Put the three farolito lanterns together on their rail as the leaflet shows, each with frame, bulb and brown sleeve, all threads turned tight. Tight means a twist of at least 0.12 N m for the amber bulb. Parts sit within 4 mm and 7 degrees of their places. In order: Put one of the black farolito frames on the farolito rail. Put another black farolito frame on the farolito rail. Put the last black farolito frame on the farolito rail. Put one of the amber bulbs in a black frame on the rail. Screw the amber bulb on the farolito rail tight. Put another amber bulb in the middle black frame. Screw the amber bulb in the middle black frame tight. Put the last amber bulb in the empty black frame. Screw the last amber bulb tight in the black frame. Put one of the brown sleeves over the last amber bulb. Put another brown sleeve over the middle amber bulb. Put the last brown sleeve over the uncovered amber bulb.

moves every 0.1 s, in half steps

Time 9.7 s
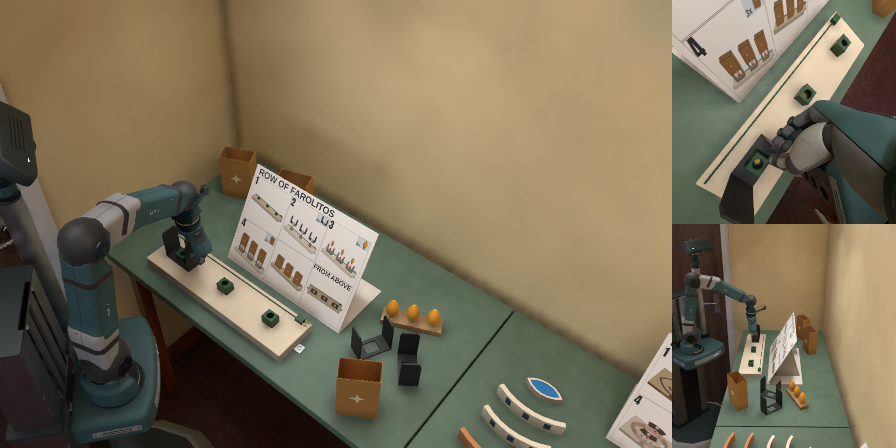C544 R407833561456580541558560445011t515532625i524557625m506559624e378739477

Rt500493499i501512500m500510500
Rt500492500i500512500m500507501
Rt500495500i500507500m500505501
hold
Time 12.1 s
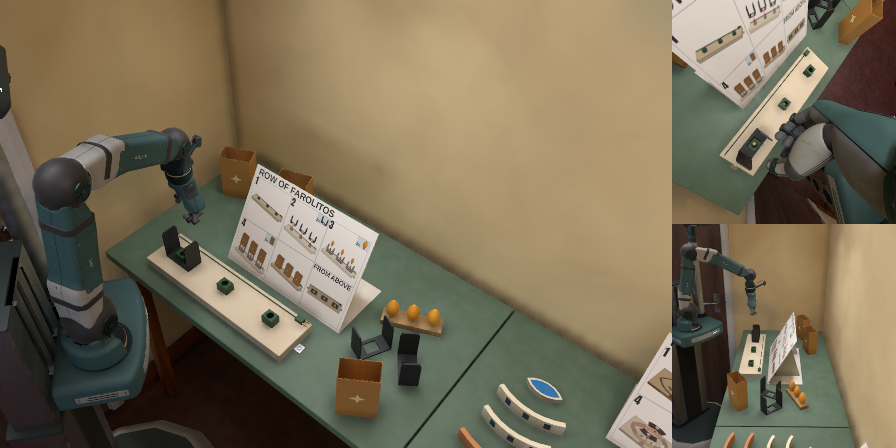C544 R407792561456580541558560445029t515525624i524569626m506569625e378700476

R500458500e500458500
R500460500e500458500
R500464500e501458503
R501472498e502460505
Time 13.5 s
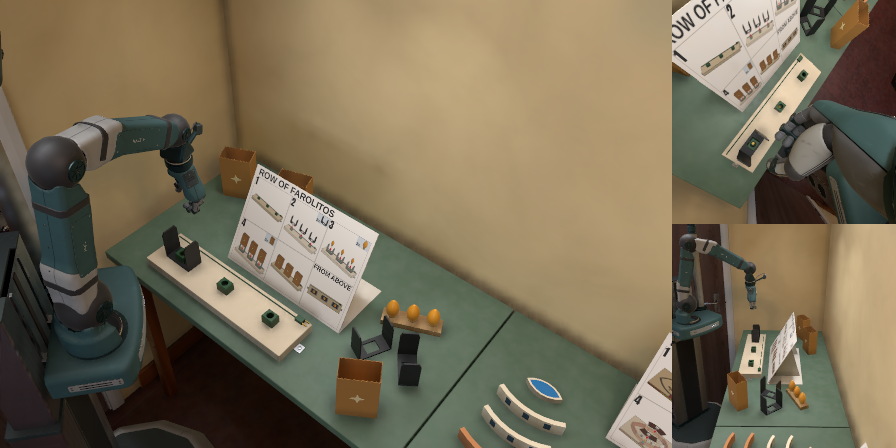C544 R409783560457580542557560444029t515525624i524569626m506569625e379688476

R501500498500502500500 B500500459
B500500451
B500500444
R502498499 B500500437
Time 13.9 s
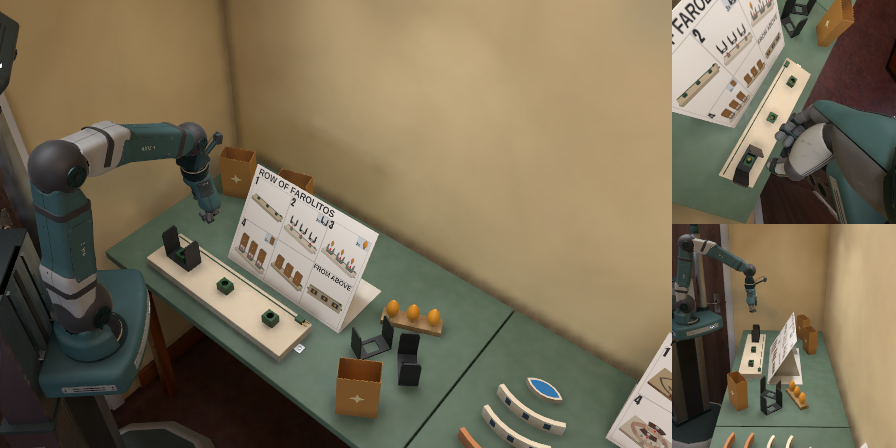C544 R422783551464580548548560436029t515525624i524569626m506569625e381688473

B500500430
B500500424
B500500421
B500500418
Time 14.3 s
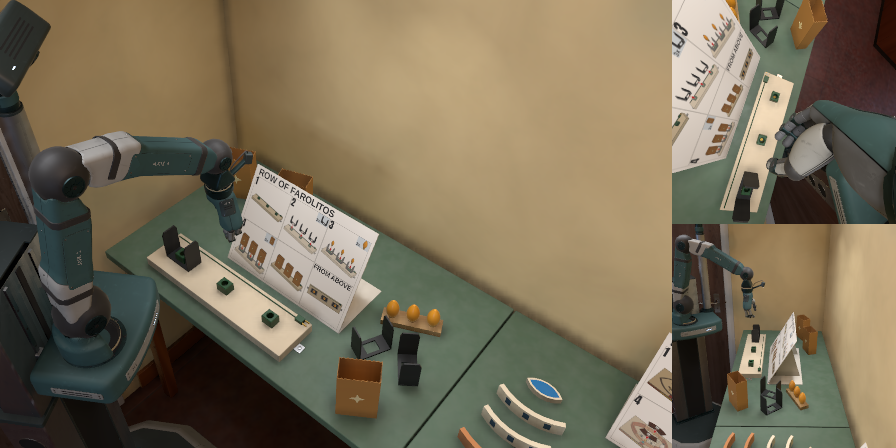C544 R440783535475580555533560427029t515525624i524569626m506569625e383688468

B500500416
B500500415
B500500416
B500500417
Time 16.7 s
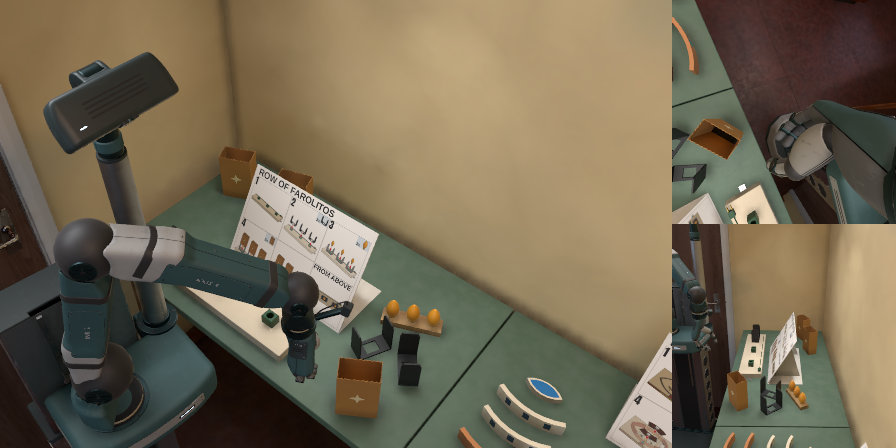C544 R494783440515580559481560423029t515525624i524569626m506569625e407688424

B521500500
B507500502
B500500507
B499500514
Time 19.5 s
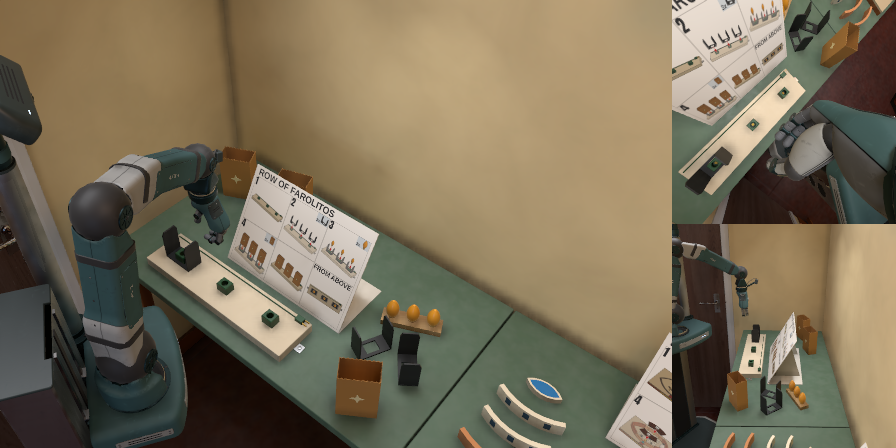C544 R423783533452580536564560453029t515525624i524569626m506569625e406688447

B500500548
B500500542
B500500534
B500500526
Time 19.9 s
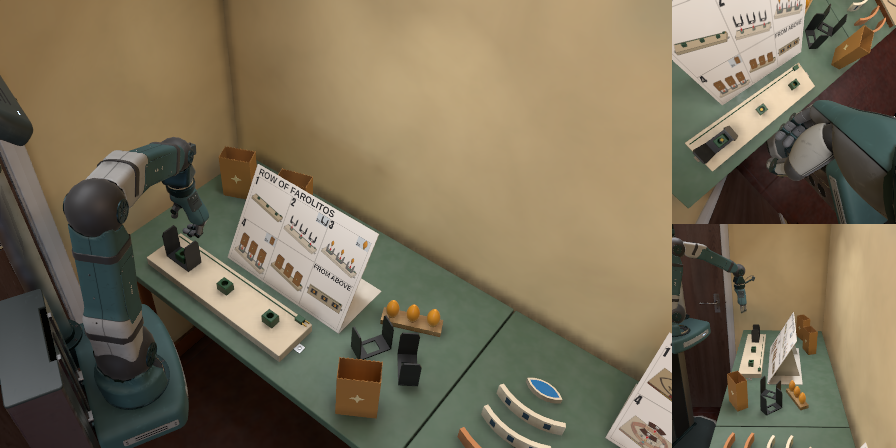C544 R410783537447580529570560461029t515525624i524569626m506569625e403688449

B500500518
B500500511
R503500500
hold
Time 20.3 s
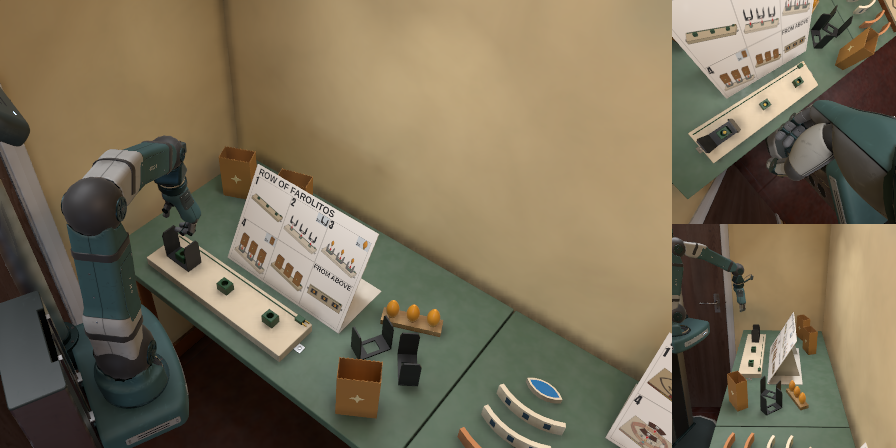C544 R406783538446580527571560464029t515525624i524569626m506569625e403688450

hold
hold
R514504496500498500500
R532510492500494500500
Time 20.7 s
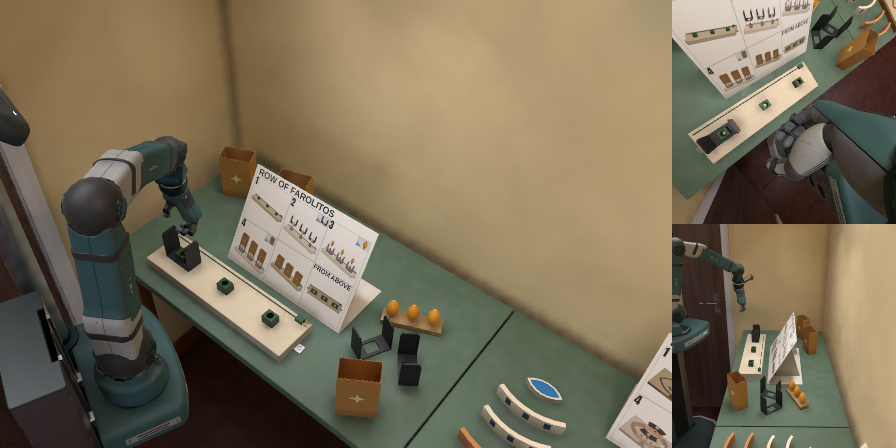C544 R407783538446580527571560464029t515525624i524569626m506569625e403688450

R558520488500488500500
R581528482500484500500
R600534477500482500500
R611536473500480500500
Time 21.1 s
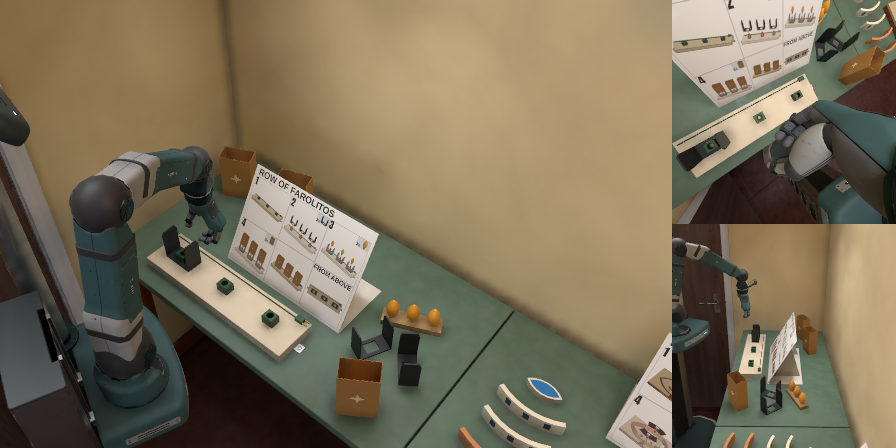C544 R423788534444580521575560472029t515525624i524569626m506569625e406688452

R615538474500478500500
R614538476500476500500
R614538476501478498500
R615538474501478498500
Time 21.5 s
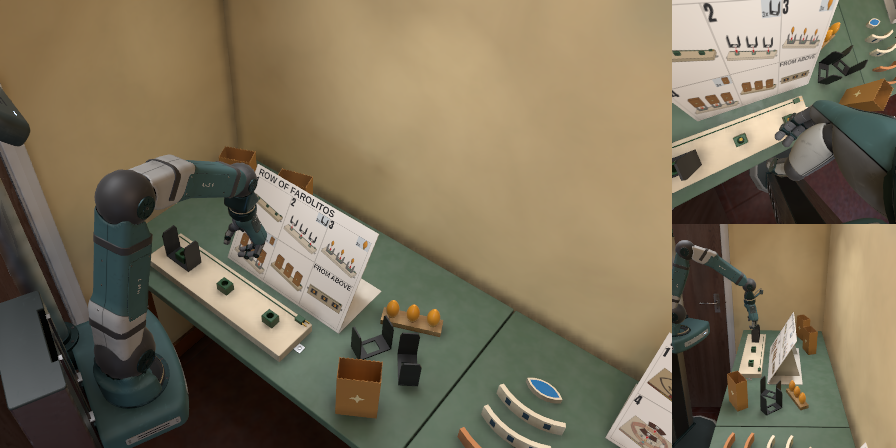C544 R447796528441580512578560484029t515525624i524569626m506569625e414691458

R614538473501478498500
R615538474500478500500
R615538474500478500500
R615540474501478498500
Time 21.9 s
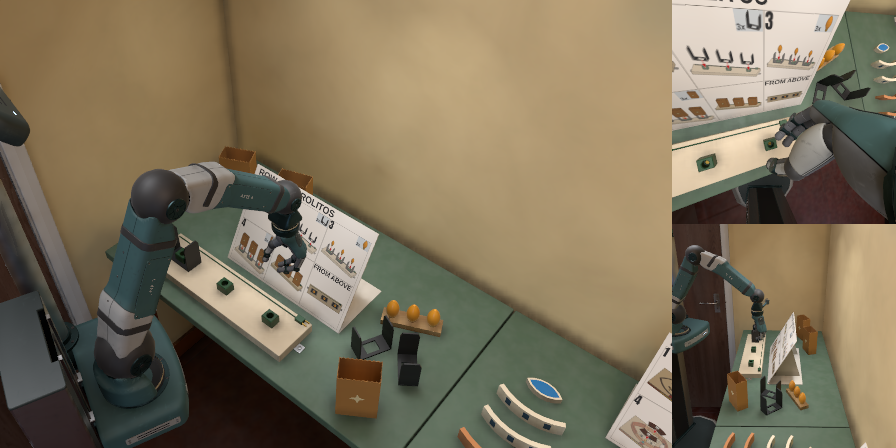C544 R470804522439580502580561497029t515525624i524569626m506569625e428696465

R615540474501478498500
R614538476501478498500
R614538476501478498500
R614538476501476498500
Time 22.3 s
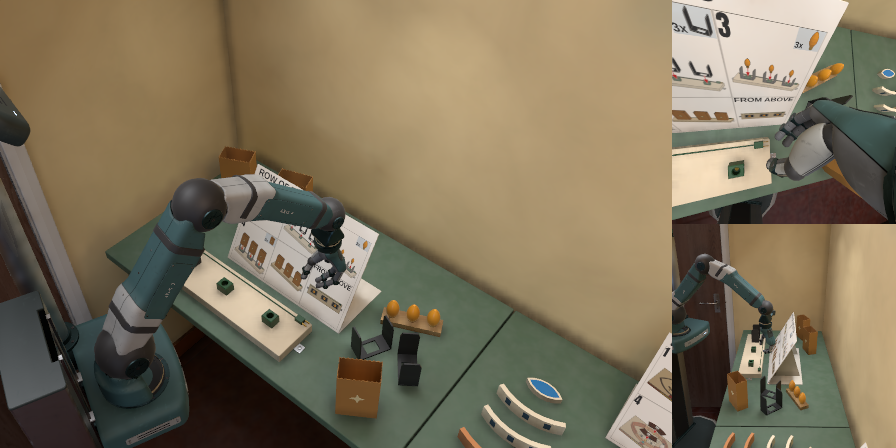C544 R494812517440580492579560510029t515525624i524569626m506569625e443705469

R615538474501476498500
R615540474501478498500
R614540476501478498500
R611538476500478500500
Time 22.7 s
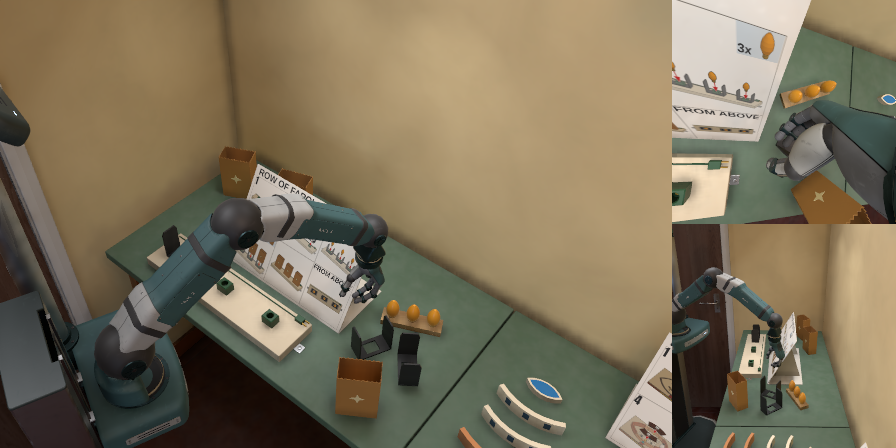C544 R518820511442580483576560523029t515525624i524569626m506569625e459719470

R606536477500480500500
R593532480501482498500
R569524484501486498500
R543514491501490498500
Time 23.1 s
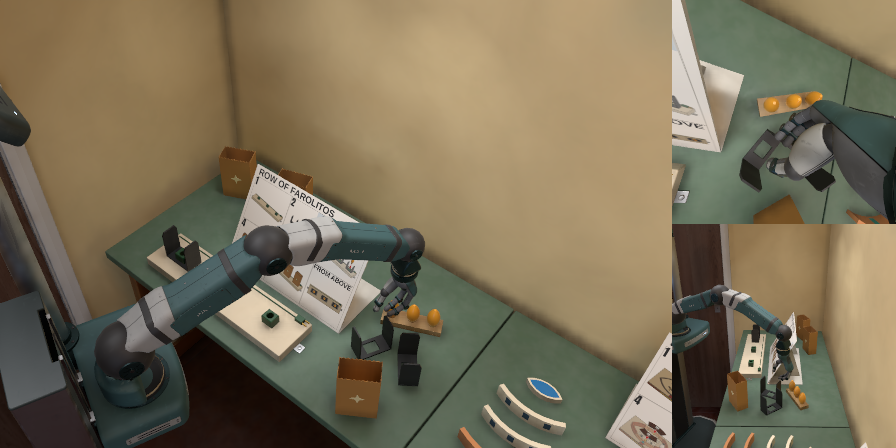C544 R537826506444579475572561532029t515525624i524569626m506569625e471737470

R521506496
hold
hold
hold
R500500500
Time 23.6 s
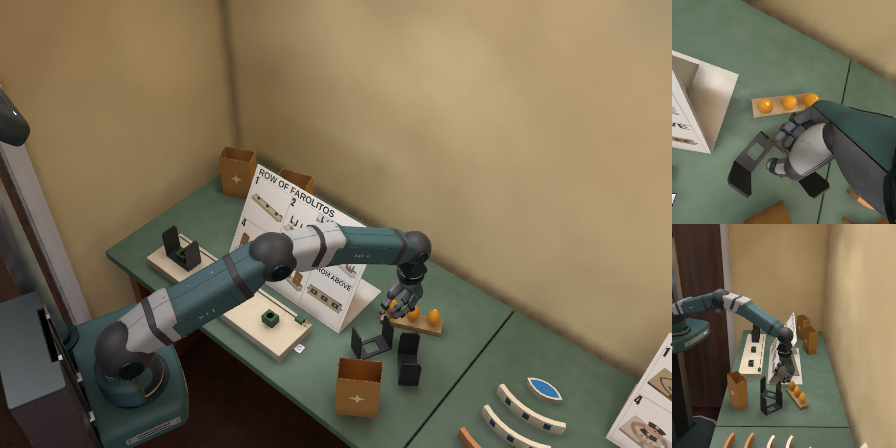C544 R540827505446580474572560534029t515525624i524569626m506569625e473740470

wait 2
R504512498
R505528497500502500500t500505501i500493500m500495501
R505548497t500510501m500490501
R501558498t500510500i500493499m500495500
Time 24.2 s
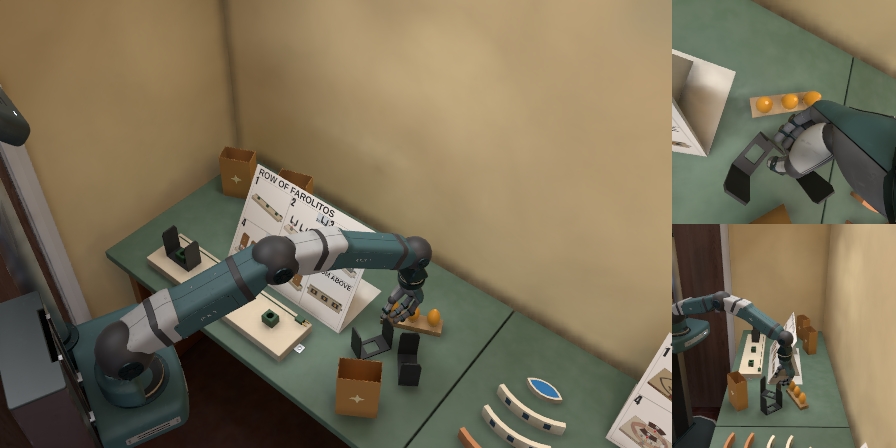C544 R541831505445580475572560533024t515527624i524566626m506566626e474743470

R500552500t500505499i500494499m500494499
R500540500t500502499i500497499m500497499
R500522500t500504499i499497500m500496499
hold
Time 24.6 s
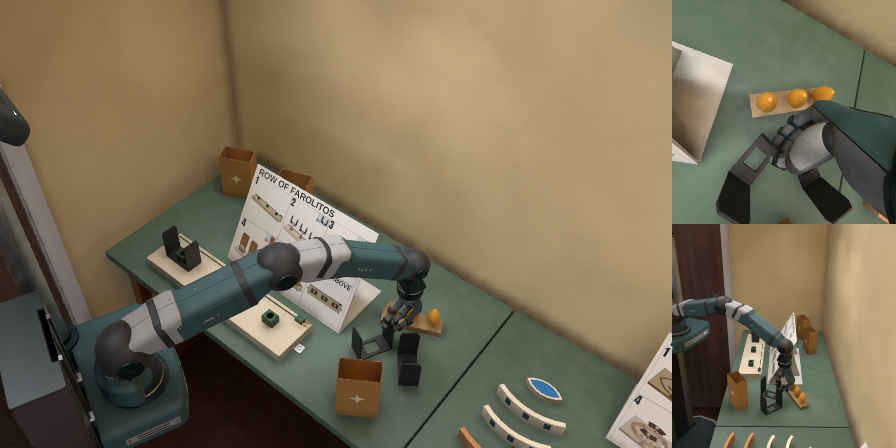C544 R541841505445580475573560533011t515533624i524559625m506559625e476748471

Rm500499500
hold
Rm500498499
Ri500499499
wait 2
R498490499
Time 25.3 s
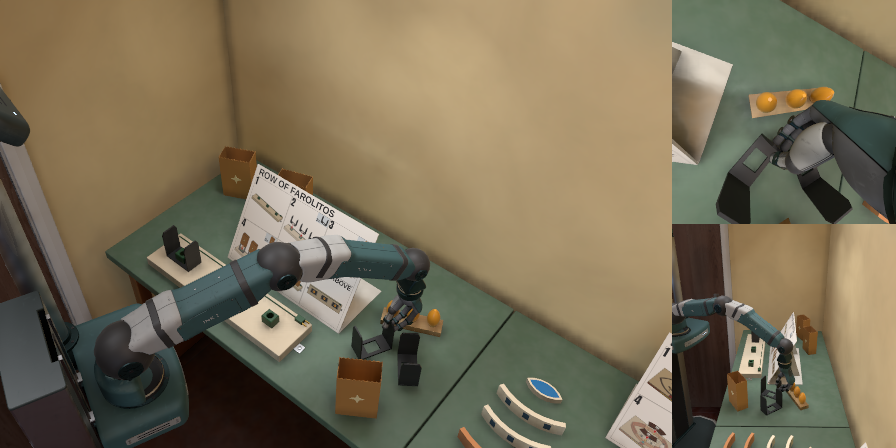C544 R541841505446580475573560533010t515534624i523559625m507559625e476748471

R498478499
R496472499500502500500
R490472500500504500500i500498500m500498500
R473472502500508500500
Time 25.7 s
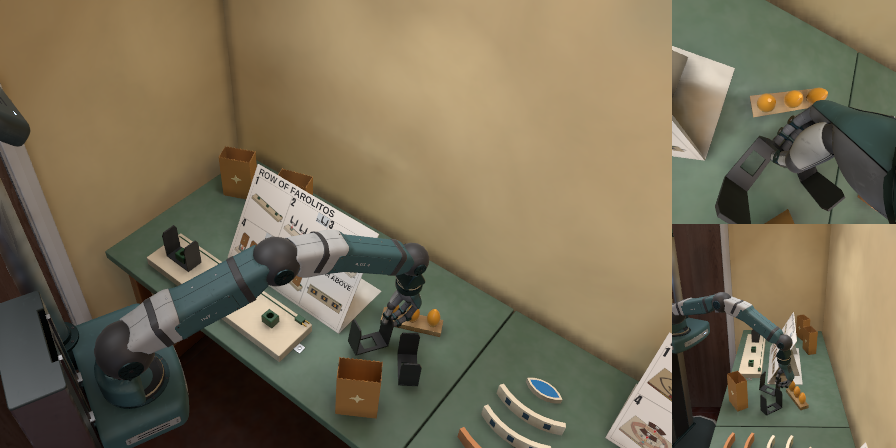C544 R539836505445580476573560532007t515537624i524558625m507558625e474743470

R453470501500512500500
R430464501500518500500t500503499i500498499m500498499
R413460503499524502500
R405460504499526502500
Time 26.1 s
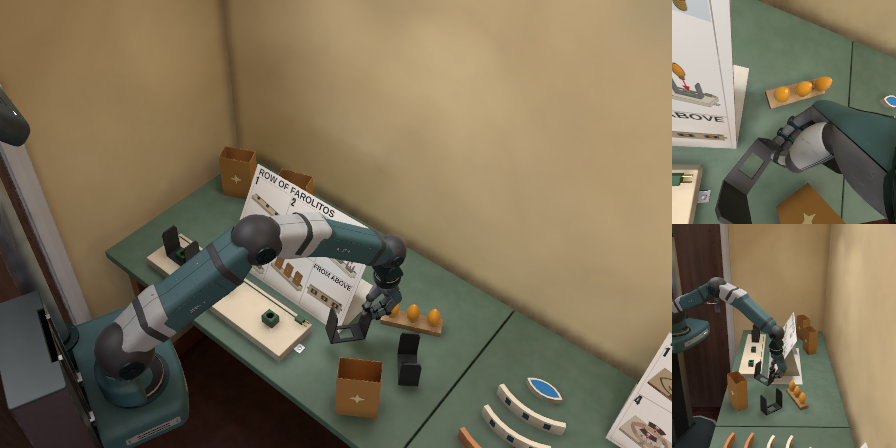C544 R524828506442580484577560521005t515537623i524557624m507557625e466727469

R403464507499526502500i500499500
R401468508500528500500
R402470511500530500500
R400474513499532502500
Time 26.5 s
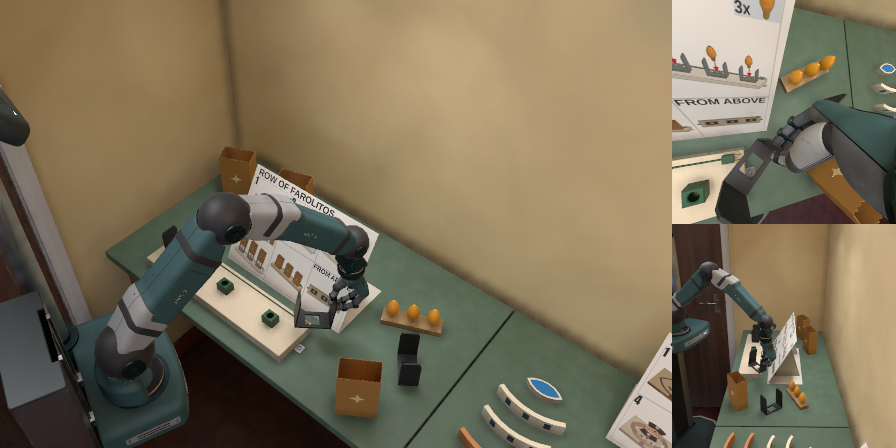C544 R503822508441581497580559505005t515537623i524557625m507557625e452711467

R399478517499532502500
R401482521499532502500
R403486522499532502500
R403490525499532502500
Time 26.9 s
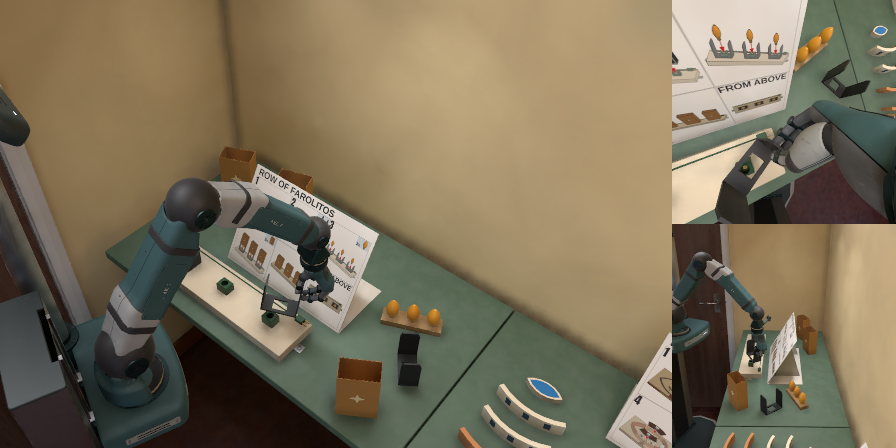C544 R485819512441580509579560488005t515537623i524557625m507557625e439702466

R405494529499534502500
R404500534499534502500
R406504535500534500500
R409508537500534500500
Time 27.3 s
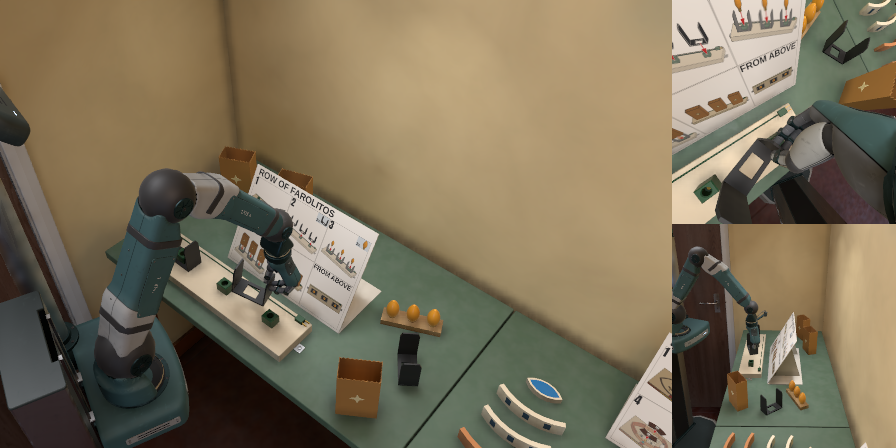C544 R462819521446580525573560467005t515537623i524557625m507557625e428697466

R412510540499534502500
R422514537499532502500
R433514533500528500500
R453512524500520500500
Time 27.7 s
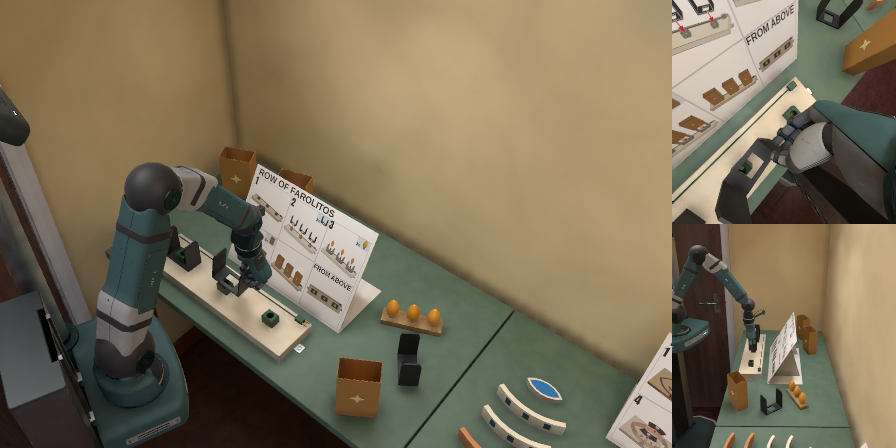C544 R447822529452580536564560452005t515537623i524557625m507557625e422696470

R470506515500512500500
R487504507500506500500
hold
Rt500501500
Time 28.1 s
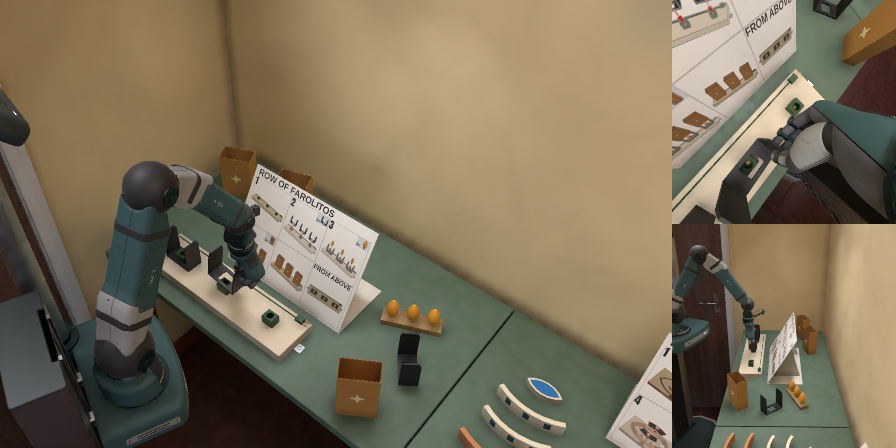C544 R444822530453580538562560449005t515537623i524557625m507557625e420696471

hold
hold
hold
Ri500498500
Rt500502499
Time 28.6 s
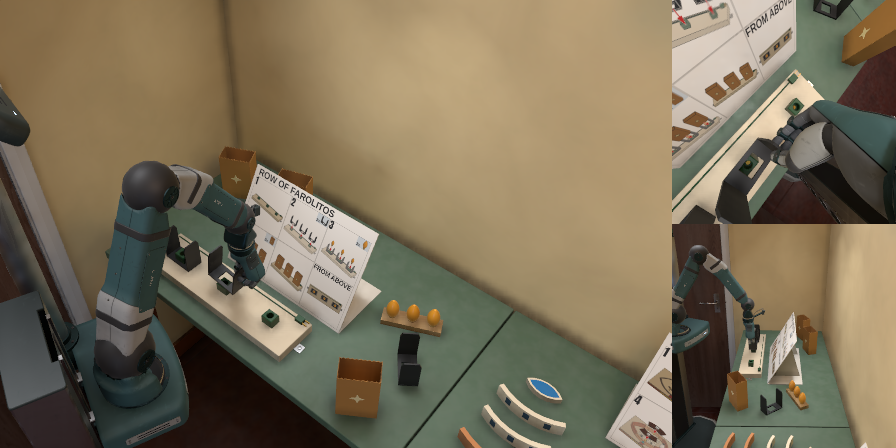C544 R444822530453580538562560450005t515537624i524557625m507557625e420696471

hold
Rm499498500
R499500502t500503500
R492502504
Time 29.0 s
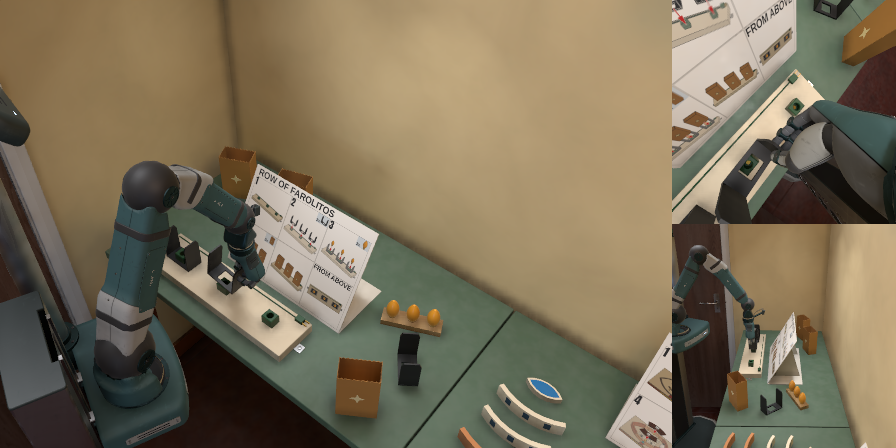C544 R444823530453580538562560450004t515537624i524556625m506557625e420696471

R487508507500502500500
R491520505i499498499m500498499
R495532503t500503499
R496532502
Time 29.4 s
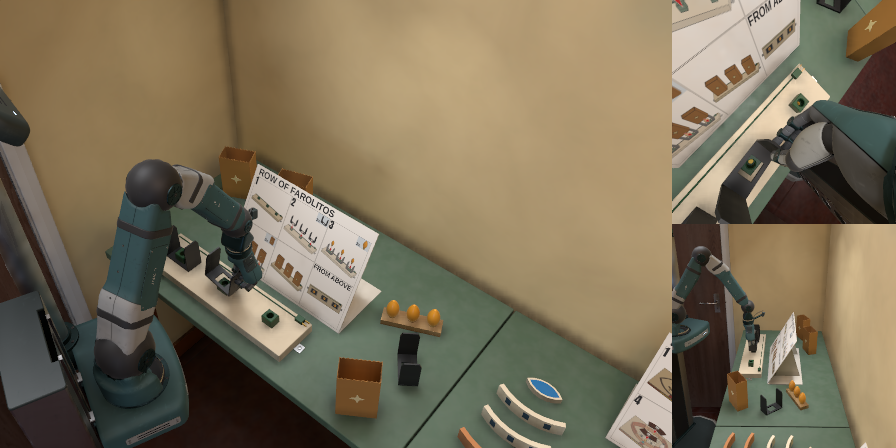C544 R442827532454580538561560449004t515538624i524556625m506556625e421698474

R493524505
R488520508
R484520513
R486522512
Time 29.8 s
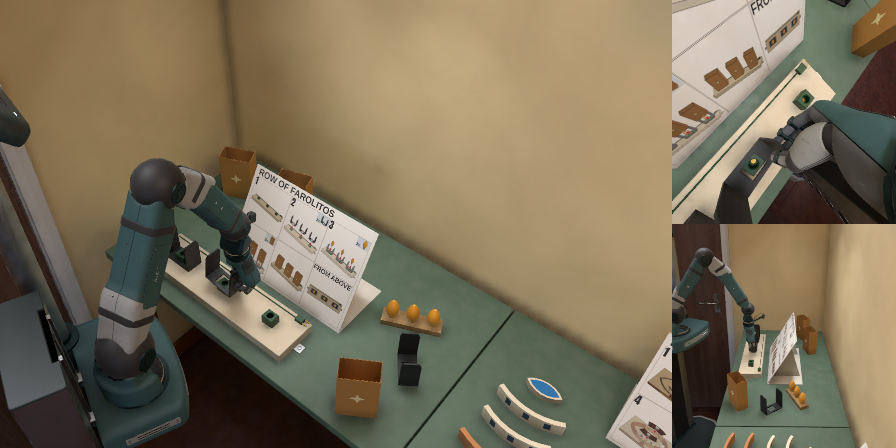C544 R441831533454580539561560449007t515536624i524557625m506559625e422700478

R490522510
R491518508
hold
hold
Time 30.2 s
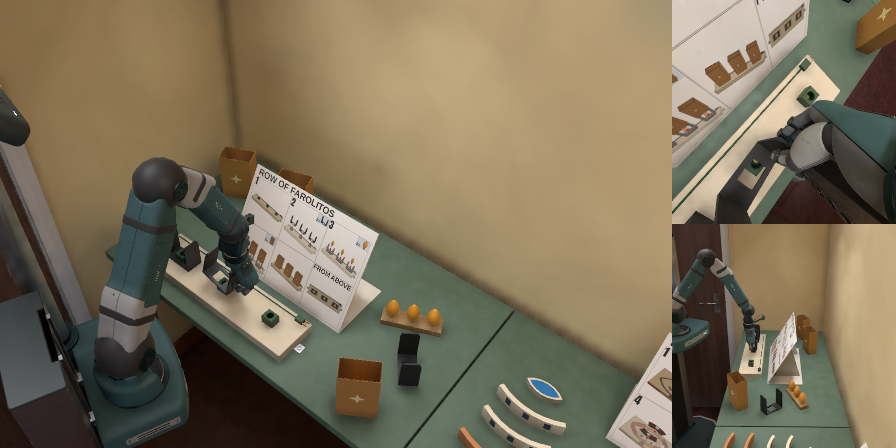C544 R439834534454580538561560449003t515538624i523556625m506556624e422702480

Rt501503499
R502500497
hold
Rt500503499
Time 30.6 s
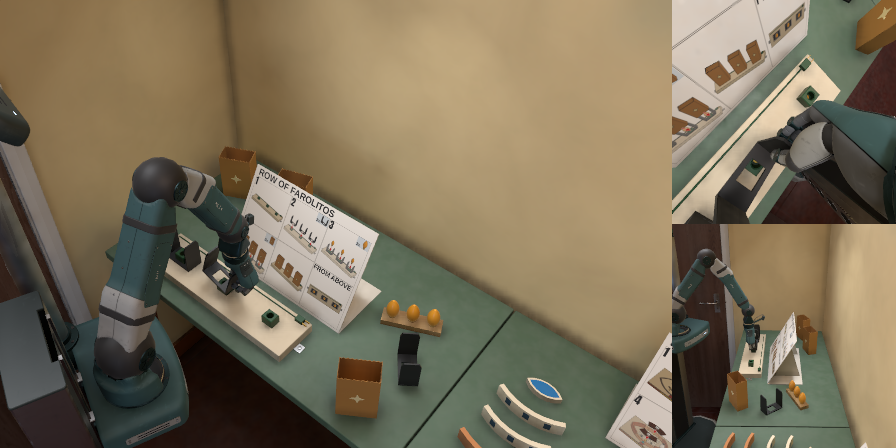C544 R439834534454580538562560449003t515538624i523556625m506556624e422702480

hold
hold
R503494500
R504488498
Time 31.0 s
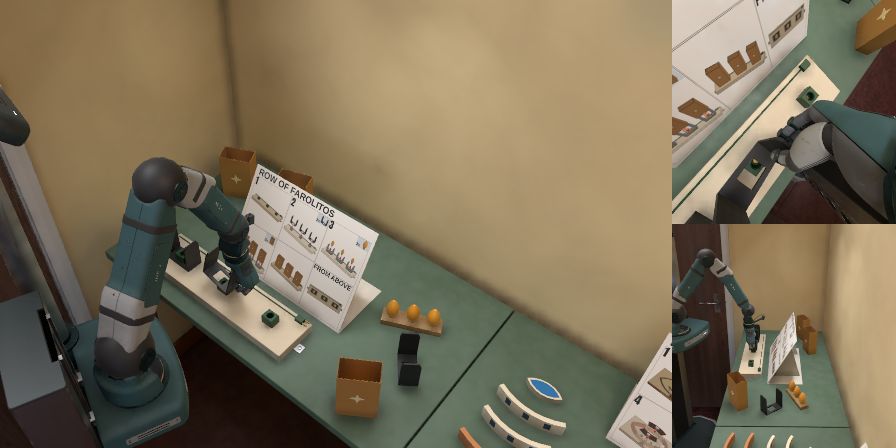C544 R440833534454580538561560449003t515538624i523556625m506556624e422701480

R512488492
R517496488500498500500
R516504490
R512508492
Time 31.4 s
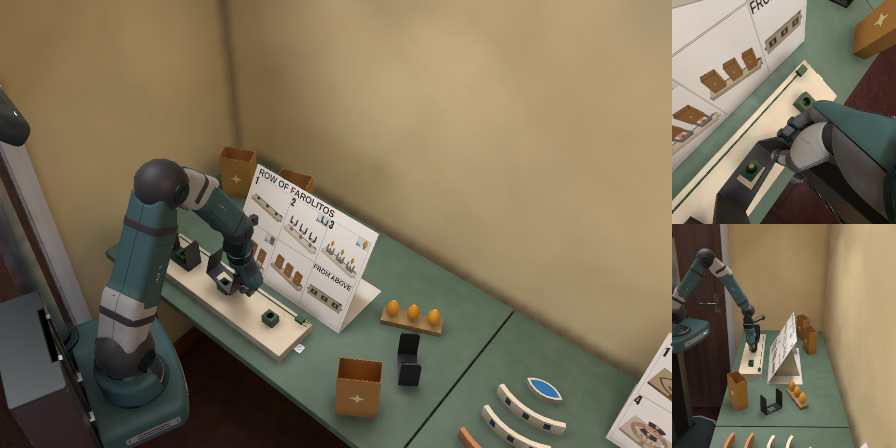C544 R443833532453580538562560450003t515538624i523556625m506556624e423701478

hold
hold
hold
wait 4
R500508500
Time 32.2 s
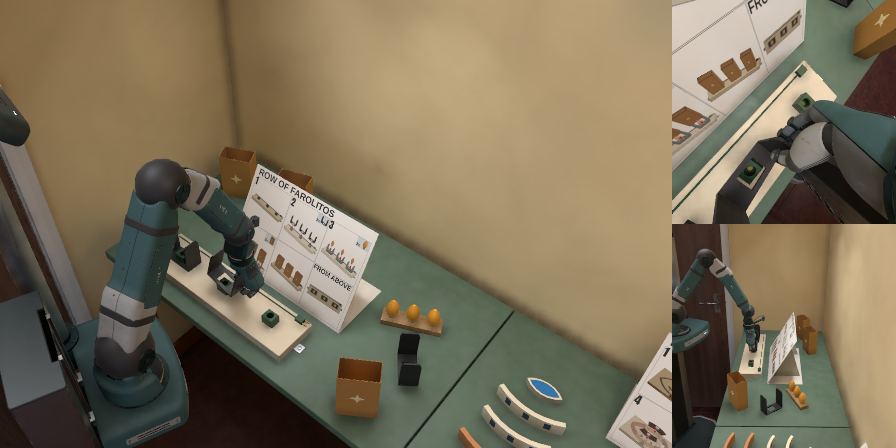C544 R443833531453580538562560450003t515538624i523556625m506556624e423701478

R498516499
R496520502
R495518503
R498510503
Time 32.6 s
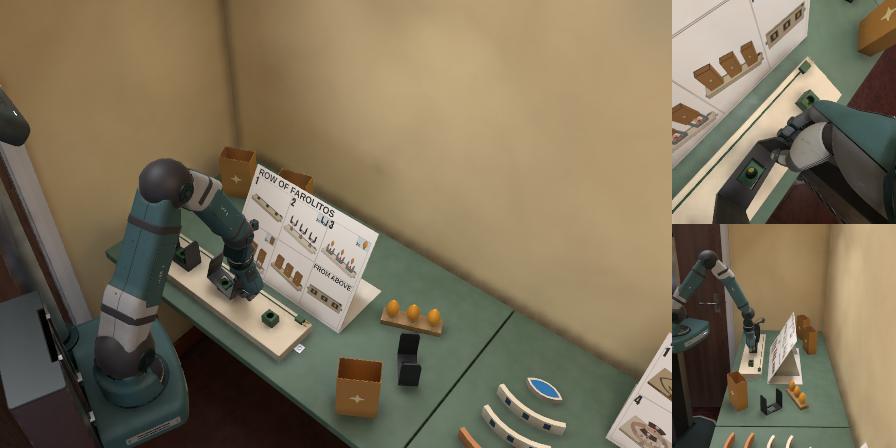C544 R442837532453580538562560450003t515538624i523556625m506556624e424703481

hold
R500500500
hold
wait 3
R495504503
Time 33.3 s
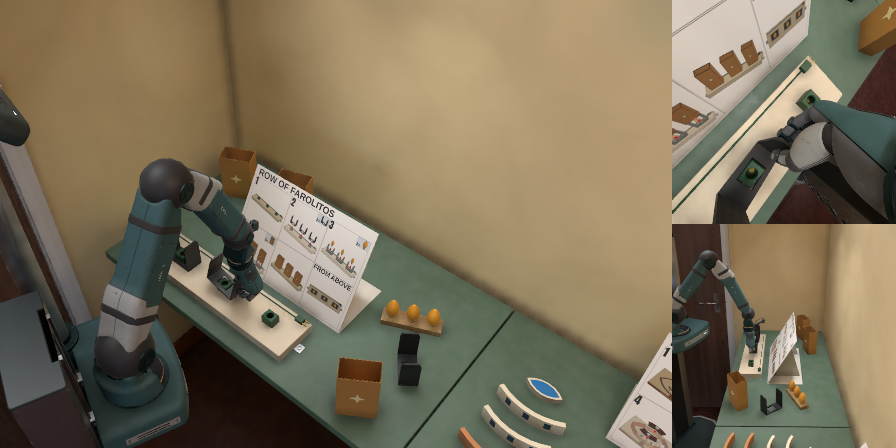C544 R442837532453580538562560450003t515538624i523556625m506556624e424703481

R489510507
R488512508
R487512510
R490510510
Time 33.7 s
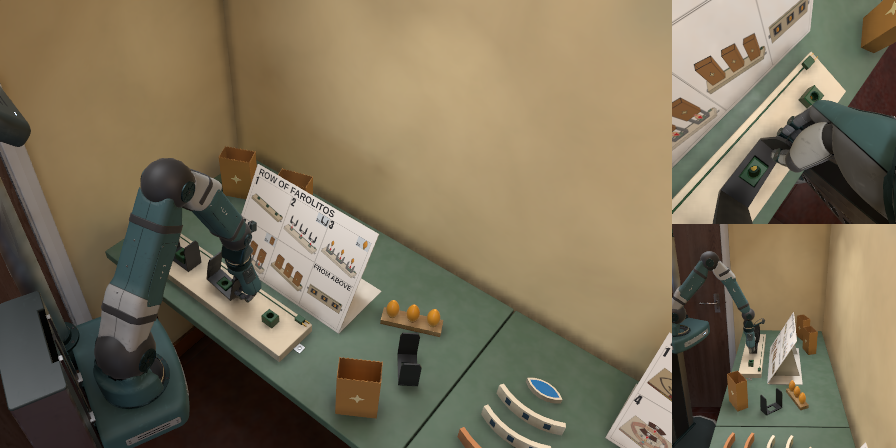C544 R441839533453580538562560449004t515539623i524557625m506558625e424704483

R492506507t499502500
hold
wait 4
R496504505
R499502502
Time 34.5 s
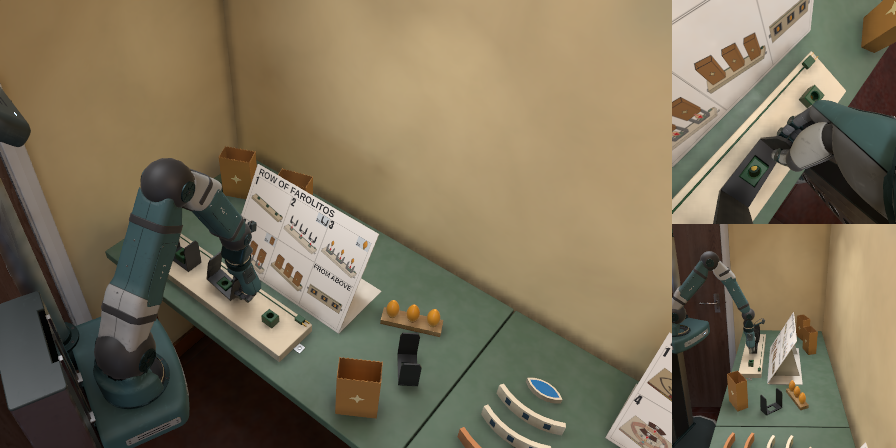C544 R441839533453580538562560449004t514539624i524558625m506559625e424705483

R503504500
R505506497
R505508497
R502510497
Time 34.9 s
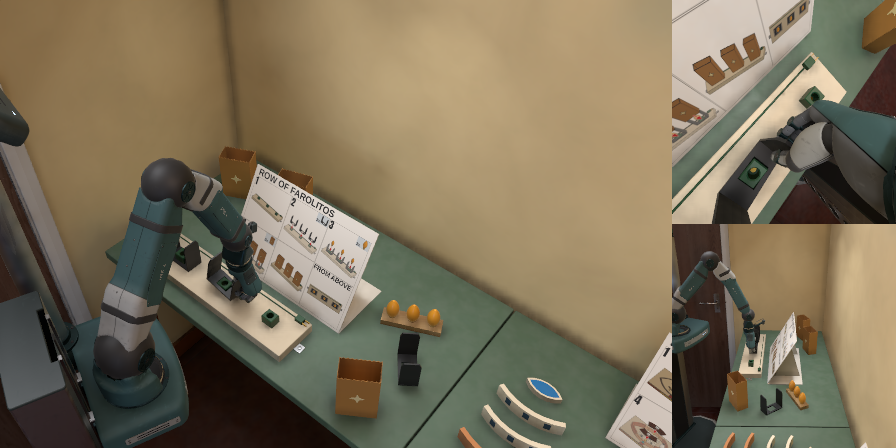C544 R441840532453580538562560450005t514537624i523556625m506556625e425705483

R501512498
R500514500t501504499i500499500m500499500
R500514500t500502499
Rt501500500i500502500m500502500
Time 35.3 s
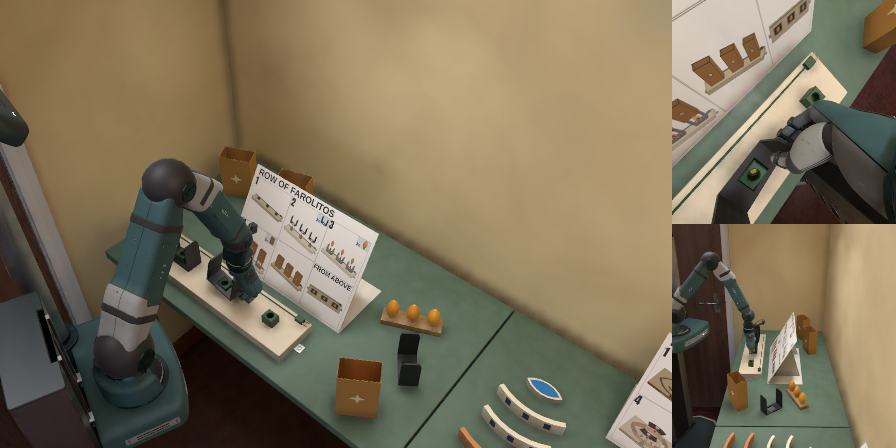C544 R441840532453580538562560450006t514535624i523555625m506556625e425705484

Rt500498500i500504500m500504500
Rt500497500i500506500m500506500
Rt501486500i500516501m500516501
Rt502486500i500515501m500515501
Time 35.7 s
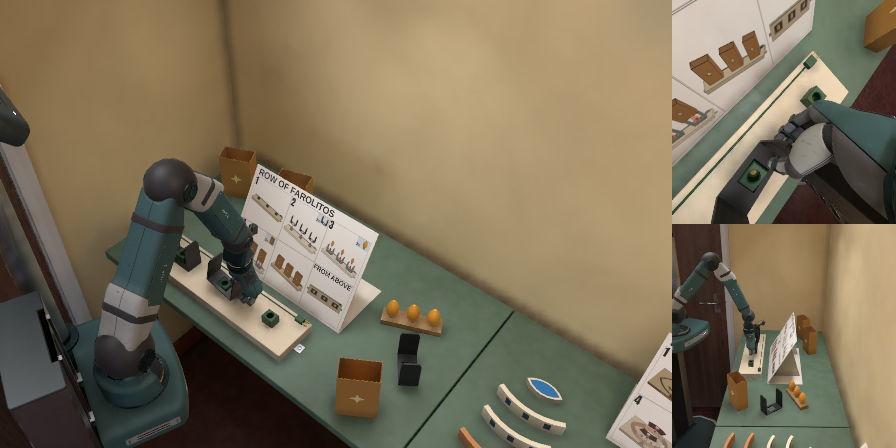C544 R441841532453580538562560450022t514526624i523563625m506563625e425706484

Rt502487499
R499502502
Rt501498500
Rt500503501
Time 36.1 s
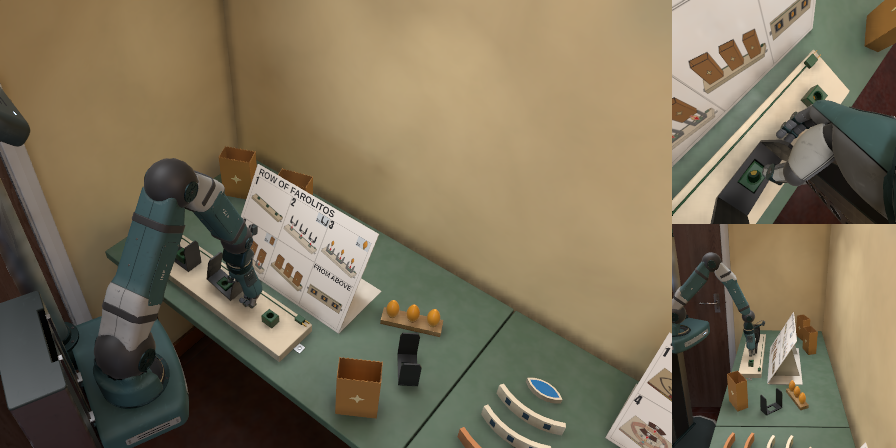C544 R441842532453580538562560450045t516514624i523574626m506574626e425706485

R497496500t500505501
R496494502
R495490503
R493488505
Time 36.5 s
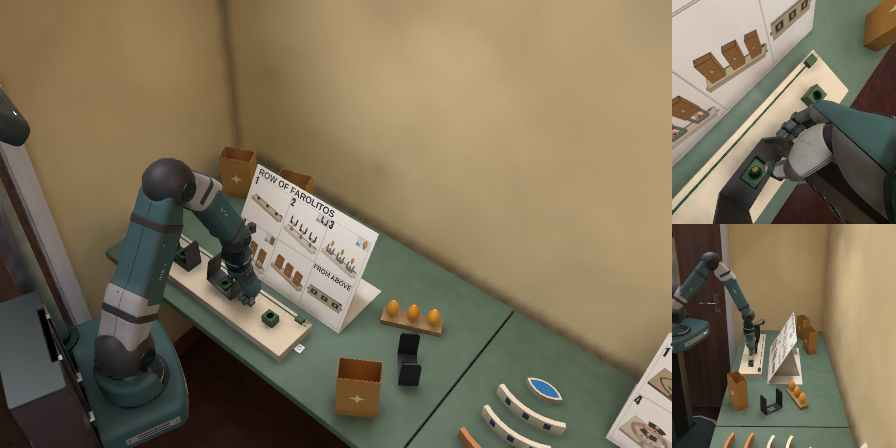C544 R440840533453580538562560450040t516519625i523574626m506574626e425705484

R493484505
R495484503
R499484502
R499486502
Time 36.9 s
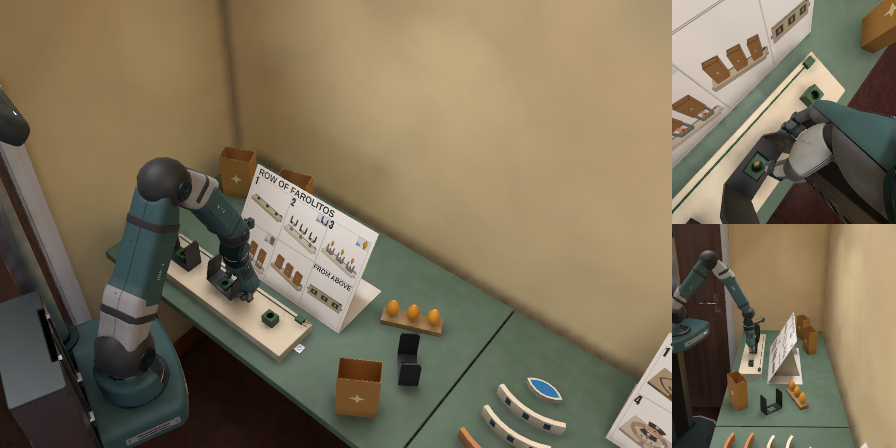C544 R440837534453580538562560450040t516519625i523574626m506574626e423704482

hold
hold
hold
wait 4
R504496498t500502500i500498500m500499500
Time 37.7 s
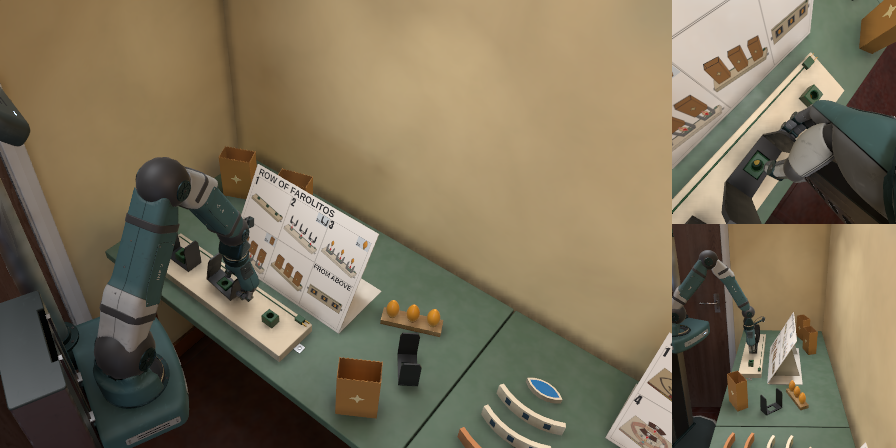C544 R439836534453580538562560450040t516519625i523574626m506574626e423703482

R508490493t500506499i500497499m500497499
R510486490t499502500i500499500m501499500
R510484490t500504499i500498499m500497499
R512486492t499509500i500490500m500490500
